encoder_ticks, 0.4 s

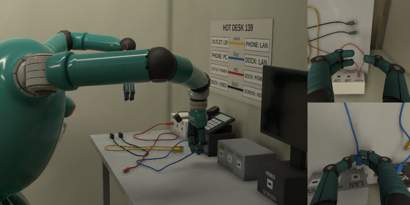R joints 112 58 -91 87 101 -67 -40, 579 -148 66, 4 12 -99, -2 99 12, 7, tips 0 -14 145, 12 9 146, -12 13 146. L joints 103 97 -74 112 -78 85 126, 457 359 159, 0 0 -100, 6 100 0, 19, tips 0 19 130, 12 -17 131, -12 -18 131. Torso joints 392. Base. Camera 22 -1517 471, 28 95 -17, 96 -28 0
3323,2707,1007,3036,3195,1280,1593,7,0,-14,145,12,9,146,-12,13,146,3218,3147,1208,3319,1160,3020,3478,19,0,19,130,12,-17,131,-12,-18,131,392,0,0,2048

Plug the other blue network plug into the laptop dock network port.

3319,2665,997,2916,3221,1279,1508,0,0,7,134,12,-7,138,-12,-3,139,3221,3148,1210,3319,1161,3024,3478,19,0,19,130,12,-17,131,-12,-18,131,390,0,0,2048
